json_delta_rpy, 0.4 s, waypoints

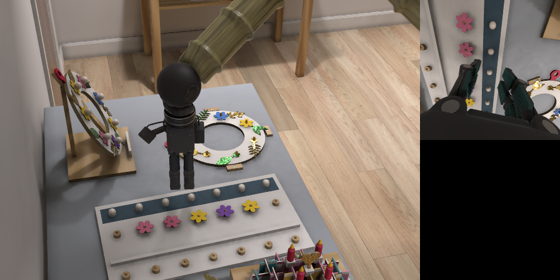R 774 -130 94, 0 -2 -100, 16 -99 1, 47. Camera 617 842 961, 8 -78 -62, -99 -11 1

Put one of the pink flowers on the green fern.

{"arm": {"position": {"x": 12.6, "y": 69.3, "z": -25.8}, "rotation": {"roll": 0.5, "pitch": -0.3, "yaw": -0.9}}}
